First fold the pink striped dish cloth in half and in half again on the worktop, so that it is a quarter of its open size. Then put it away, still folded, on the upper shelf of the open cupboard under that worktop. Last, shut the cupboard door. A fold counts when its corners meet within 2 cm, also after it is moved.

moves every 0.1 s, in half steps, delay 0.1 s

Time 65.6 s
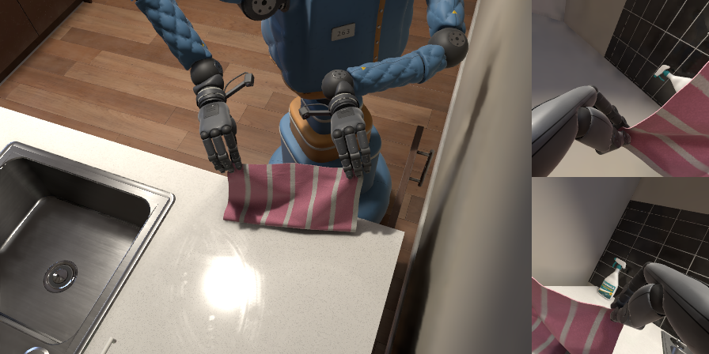C555 R468683385525576440500438422000t516537625i524549624m506549626r487548621e424604471 L529683379520554418508582557000t517464624i524449625m506452625r487453621e594682463

R516406485528478501500e503484558 L520410523503484500500e502412483
R516408485531478502500e514480529 L521410524503484500500e500406487
R516408485531480502500e526472505 L522410523503484500500e498408494
R519414486528480501500e533470488 L521416522503486500500e496414498
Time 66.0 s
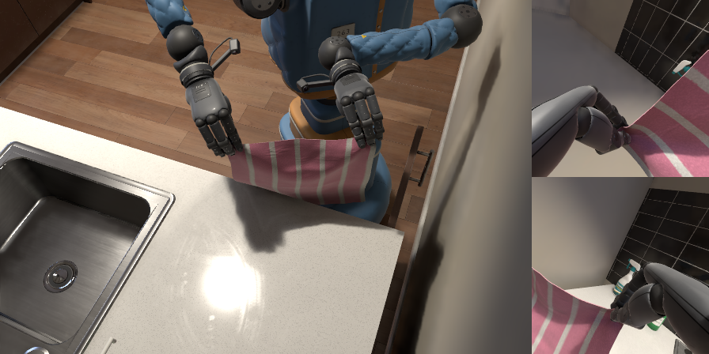C555 R472661381532588465515459410000t516537625i524549624m506549626r487548621e427597485 L534662384531556423500581559000t517464624i524450625m506452625r487453621e595658459

R516422488524482502500e533476478 L518424521502488499500e495418504
R512442493518484501500e525484476 L513440518502490499500e495432506
R509462498513490500500e514492479 L508460511502492499500e493450508
R506480501 L505480506500496500500e495476504
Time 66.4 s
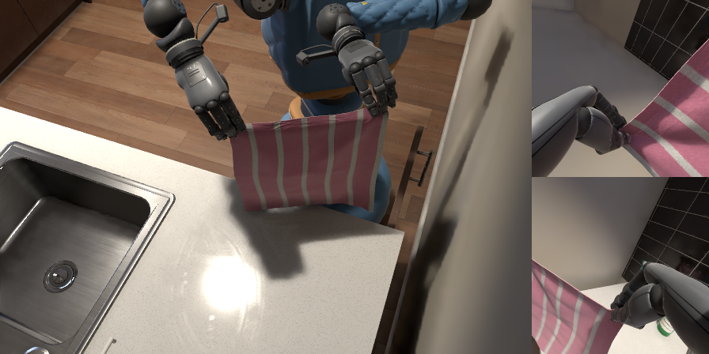C555 R475647379535593484526475407000t516537625i524549624m506549626r487548621e433593482 L537648388537557427496580560000t517464624i524450625m506452625r487453621e594643460

L504492505e498492501
hold
hold
hold
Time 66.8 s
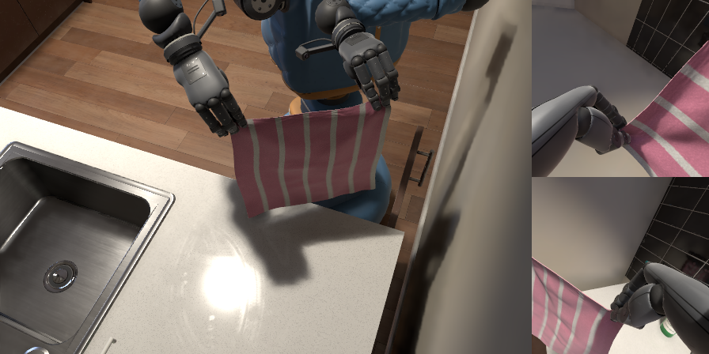C555 R475645379535593486527476407000t516537625i524549624m506549626r487548621e433593482 L538647388538557427495580560000t517464624i524450625m506452625r487453621e595641460

hold
R500498503
hold
R501498504
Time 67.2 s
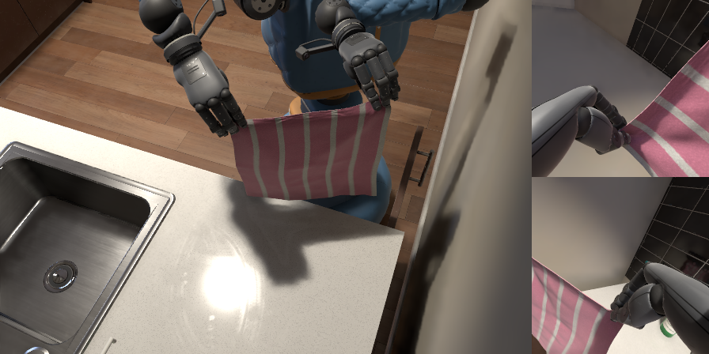C555 R475646379535593486527476407000t516537625i524549624m506549626r487548621e433593482 L538647388538557427495580560000t517464624i524450625m506452625r487453621e595642460

hold
hold
hold
hold
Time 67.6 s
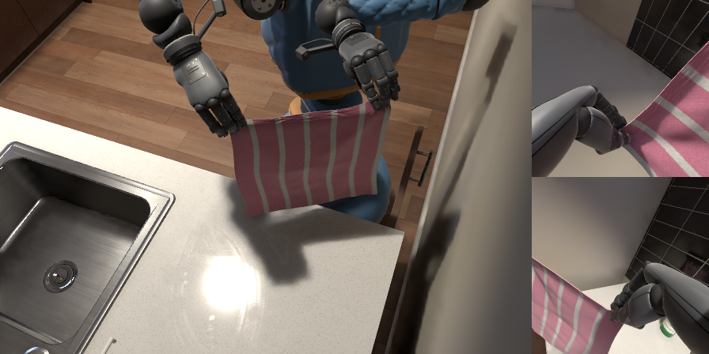C555 R475646379535593486527476407000t516537625i524549624m506549626r487548621e433593482 L538647388538557427495580560000t517464624i524450625m506452625r487453621e595642460

hold
hold
hold
hold
